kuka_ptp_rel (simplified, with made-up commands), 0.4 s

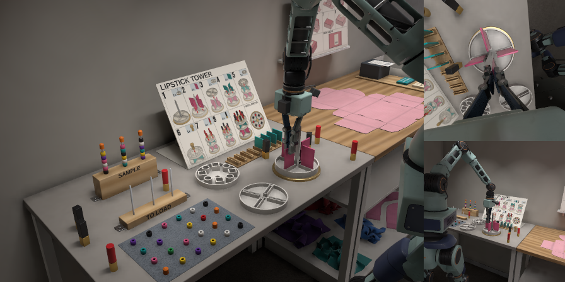R joints 7 47 -37 109 44 40 43, 408 -277 836, 0 0 -100, -91 41 0, 3. Torso joints 369. Base. Camera 148 854 1408, 38 -82 -43, -91 -41 -3

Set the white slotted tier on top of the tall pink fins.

PTP_REL {A1 -0.22, A2 -0.26, A3 -0.25, A4 0.04, A5 -0.28, A6 0.23, A7 0.21}
GRIP(22.1)
